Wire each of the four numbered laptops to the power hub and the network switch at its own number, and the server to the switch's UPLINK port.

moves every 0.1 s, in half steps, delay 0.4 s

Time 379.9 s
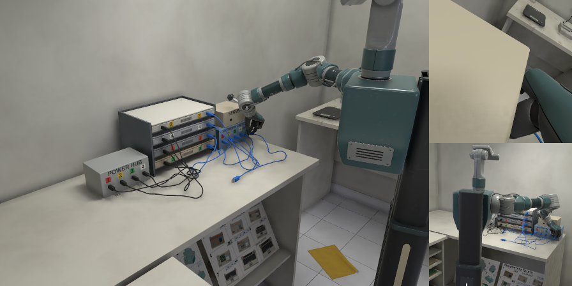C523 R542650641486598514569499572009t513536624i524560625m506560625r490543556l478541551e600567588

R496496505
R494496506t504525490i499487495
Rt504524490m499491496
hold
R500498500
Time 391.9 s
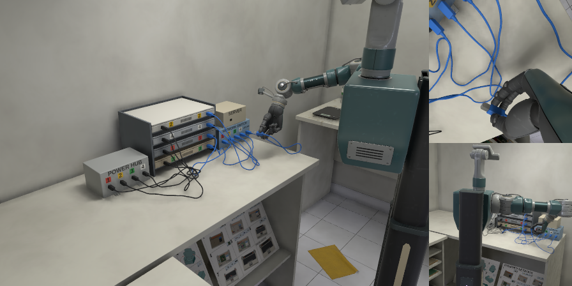C523 R548631587440529425514596526008t515535624i524557625m507558624r490543556l478542551e646567586

R468500546488518511500
R470498532494508504500e458502513
R480498515
hold
R503498497
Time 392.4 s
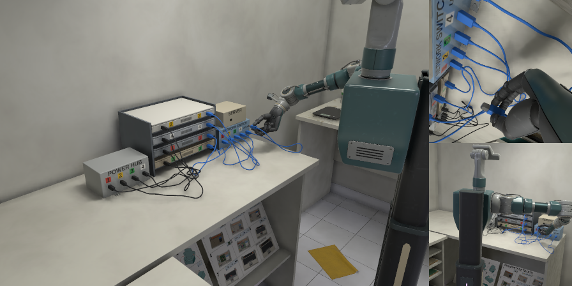C523 R543631605417502444502600501008t515535624i524557625m507558624r490543556l478542551e644569586

hold
hold
hold
hold
R503498497
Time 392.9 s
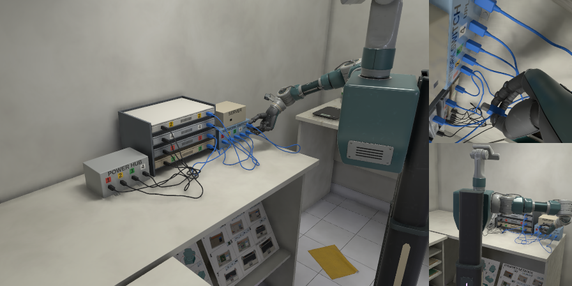C523 R539631608417500445501600499008t515535624i524557625m507558624r490543556l478542551e639569588

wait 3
R487498508
R472496520498500499500
R460496531
R454496537499500497500
R457496534499500497500
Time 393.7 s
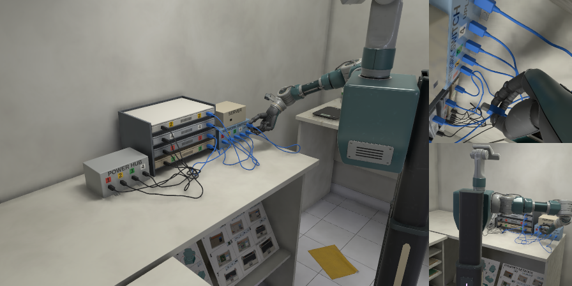C523 R539631608417501445501600499008t515535624i524557625m507558624r490543556l478542551e639569588

R463496530
R473496523
R483496513
R489498507
R494498504500502500500
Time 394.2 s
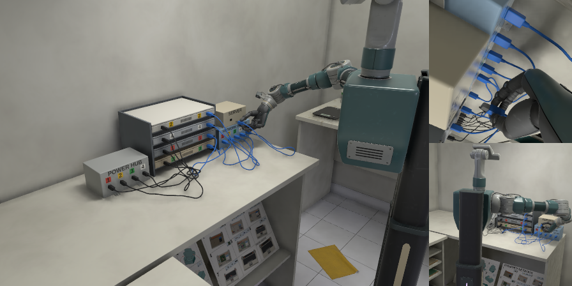C523 R529630617417501445503600498008t515535624i524557625m507558624r490543556l478542551e624571590

R496498501t503518494i498490496m499490495
R496496501
R496498501
R495498503
R495498503500500500500t504522492i498489496m499490495
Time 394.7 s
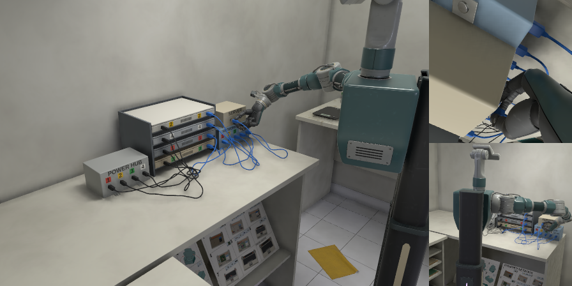C523 R524630622416501445503600498008t515535624i524557625m507558624r490543556l478542551e616573590

R495496503t504525490i498488495m499489494
R496496501t505527488i498487494m499487493
hold
R498498499
Rt505528487i497486494
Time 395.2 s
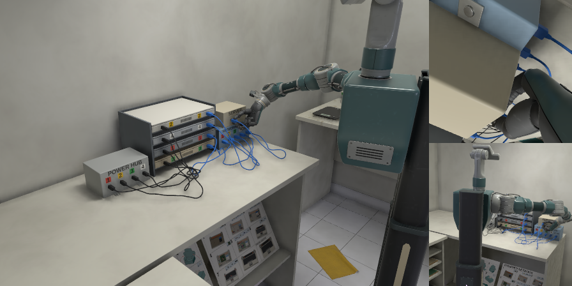C523 R523630623416501445503600497008t514535624i523557625m506558624r490543556l478542551e613574590

hold
R498496499t507533484i496483493m500484492
R495496503t509543474i495478489m500479487
R492494506t509544472i495477488m499478486
R486490510501502503500t509545472i495475488m499477486
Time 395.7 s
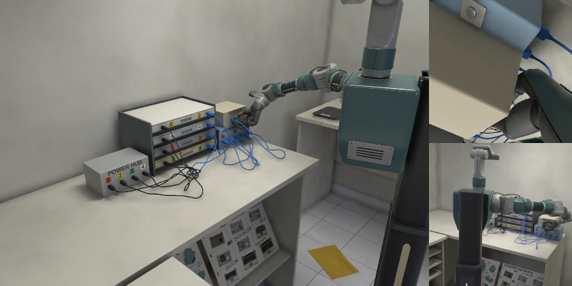C523 R523630623417501445503600497007t514535624i524557625m505558624r490543556l478542551e612574589

R480486515
R480484515501504504500
R477480518t509546471m499478488
R477476520
R474476521502506507500
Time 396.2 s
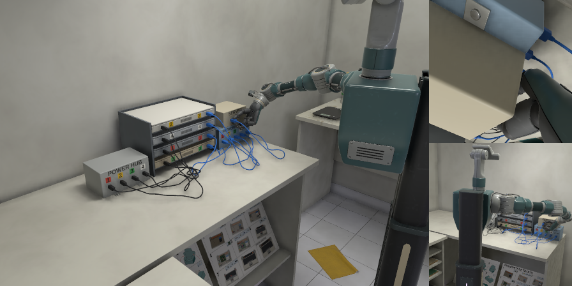C523 R522630625417501445503600497006t514536623i524557625m506558624r490543556l478542551e610575589

R474476521
hold
hold
R489492503503504505500e509490503
R502504488502502501500e530482506
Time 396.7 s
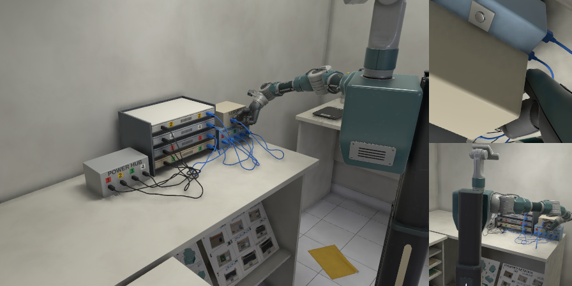C523 R522630625417501444504600497006t512538623i522558626m505559625r490543556l478542551e606576588

R503506486
hold
hold
R499502491
R501498496 B500500500
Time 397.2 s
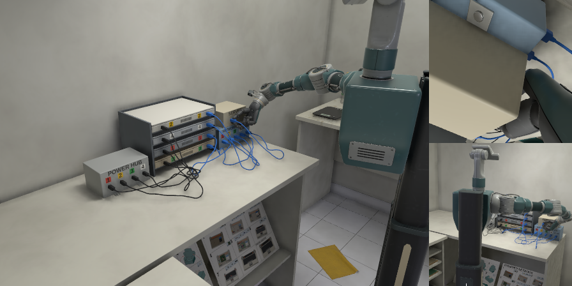C523 R522630625417501444504600497006t513537623i523557626m505558625r490543556l478542551e608574589

hold
hold
hold
R501498496
hold
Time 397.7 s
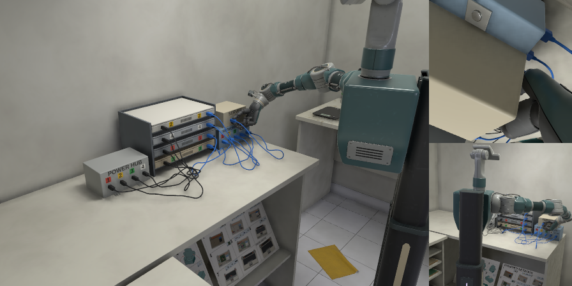C523 R522630624417502444504600497006t514536624i524556625m505558625r490543556l478542551e610574590

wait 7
Rt504529487i497486494m500487494
Rt500503499i500499499m500499499
Rt500499500i500501500m500501500
Rt500499500i500501500m499501500
Rt500499500i500502500m500502500
Rt500499500i500503500m500502500
Rt501493500i500509500m500508500r500499502l500499502
